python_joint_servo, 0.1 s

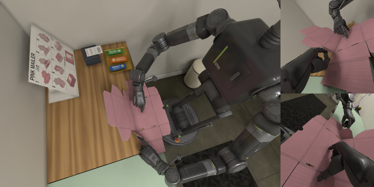R joints 39 30 -55 91 68 -69 -42, 417 -82 819, 0 -10 -99, 10 99 -10, 71, tips 15 -12 123, 15 104 124, 6 44 75, -10 40 66, -22 39 59. L joints 14 26 -11 76 95 -60 -82, 478 182 813, 26 -46 -85, -39 75 -53, 0, tips 33 -78 95, 28 -109 122, 6 -40 64, -9 -38 59, -22 -38 55. Torso joints 360. Base. Camera 561 227 1665, -17 -40 -90, -96 29 6
right.servo_j([0.679, 0.527, -0.955, 1.590, 1.179, -1.202, -0.735])
right.gripper.move(0.071)
right.move_thumb(0.015, -0.012, 0.123)
right.move_index(0.015, 0.104, 0.124)
right.move_middle(0.006, 0.044, 0.075)
right.move_ring(-0.010, 0.040, 0.066)
right.move_little(-0.022, 0.039, 0.059)
left.servo_j([0.244, 0.460, -0.185, 1.329, 1.665, -1.040, -1.428])
left.gripper.move(0.000)
left.move_thumb(0.033, -0.078, 0.095)
left.move_index(0.028, -0.109, 0.122)
left.move_middle(0.006, -0.040, 0.064)
left.move_ring(-0.009, -0.038, 0.059)
left.move_little(-0.022, -0.038, 0.055)
torso.move(0.360)
base.move(0.000, 0.000, 0.000)

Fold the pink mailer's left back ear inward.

right.servo_j([0.682, 0.512, -0.979, 1.573, 1.141, -1.214, -0.711])
right.gripper.move(0.070)
right.move_index(0.015, 0.105, 0.124)
right.move_little(-0.021, 0.039, 0.060)
left.servo_j([0.206, 0.463, -0.203, 1.428, 1.647, -1.034, -1.371])
